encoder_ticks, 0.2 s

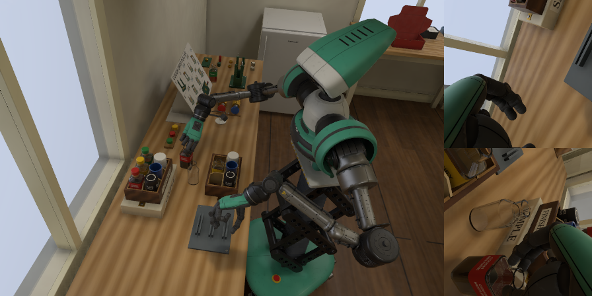R joints 39 45 -37 106 66 -64 -52, 526 -142 108, 43 -8 -90, 15 99 -1, 24, tips 15 28 124, 24 67 125, 7 67 125, -10 40 66, -21 39 59. L joints -13 69 21 138 49 -73 0, 421 338 193, 23 41 -88, -87 50 0, 38, tips 15 -20 124, 23 -73 125, 6 -73 125, -10 -40 66, -22 -39 59. Torso joints 300. Base. Camera 542 948 1061, -11 -75 -66, -99 11 5
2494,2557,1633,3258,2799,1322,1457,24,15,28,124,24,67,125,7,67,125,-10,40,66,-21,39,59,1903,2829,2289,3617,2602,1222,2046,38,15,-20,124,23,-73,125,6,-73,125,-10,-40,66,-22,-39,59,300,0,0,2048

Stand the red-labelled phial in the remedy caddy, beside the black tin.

2496,2557,1633,3259,2800,1320,1458,9,15,35,122,24,62,125,7,63,124,-10,40,63,-21,39,56,1903,2829,2290,3618,2602,1221,2046,38,15,-20,124,23,-73,125,6,-73,125,-10,-40,65,-21,-39,59,300,0,0,2048
